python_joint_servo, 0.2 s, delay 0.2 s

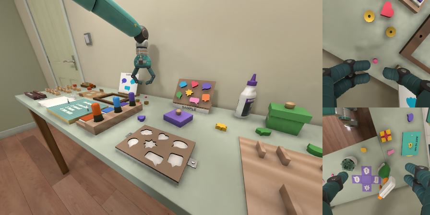R joints 116 111 -60 119 119 -106 39, 364 -376 305, 0 0 -100, 100 3 0, 100, tips 0 -59 146, 12 58 146, -12 58 147. L joints 117 98 -114 75 -67 69 132, 483 585 84, 0 0 -100, -75 66 0, 19, tips 0 19 130, 12 -17 131, -12 -17 131. Torso joints 380. Base. Head 49 23. Camera 156 70 199, 61 69 -39, 75 -66 0
right.servo_j([2.022, 1.946, -1.050, 2.072, 2.069, -1.857, 0.678])
right.gripper.move(0.100)
right.move_thumb(0.000, -0.059, 0.146)
right.move_index(0.012, 0.058, 0.146)
right.move_middle(-0.012, 0.058, 0.147)
left.servo_j([2.051, 1.719, -1.995, 1.302, -1.164, 1.207, 2.303])
left.gripper.move(0.019)
left.move_thumb(0.000, 0.019, 0.130)
left.move_index(0.012, -0.017, 0.131)
left.move_middle(-0.012, -0.017, 0.131)
torso.move(0.380)
base.move(0.000, 0.000, 0.000)
head.move(0.849, 0.399)

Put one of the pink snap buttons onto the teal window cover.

right.servo_j([2.022, 1.945, -1.050, 2.072, 2.068, -1.857, 0.678])
right.gripper.move(0.101)
right.move_index(0.012, 0.059, 0.146)
left.servo_j([2.023, 1.702, -1.997, 1.288, -1.150, 1.180, 2.294])
left.move_thumb(0.000, 0.019, 0.129)
